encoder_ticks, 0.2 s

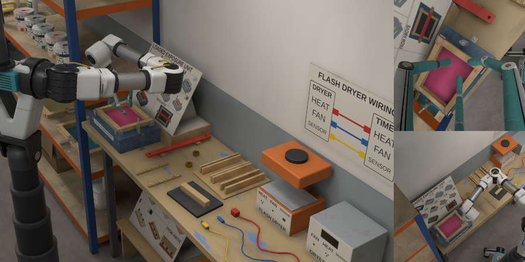R joints 77 43 -80 114 -119 100 101, 499 -158 178, 29 -21 -93, -77 52 -36, 38, tips 0 -26 198, 22 13 198, -21 12 198. Torso joints 475. Base. Camera -1400 -1221 1331, 81 31 -50, 37 -93 1
2921,2535,1138,3345,690,3186,3202,38,0,-26,198,22,13,198,-21,12,198,475,0,0,2048

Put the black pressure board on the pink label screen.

2901,2683,1155,3388,729,3128,3108,45,0,-29,199,26,15,200,-26,14,199,475,0,0,2048
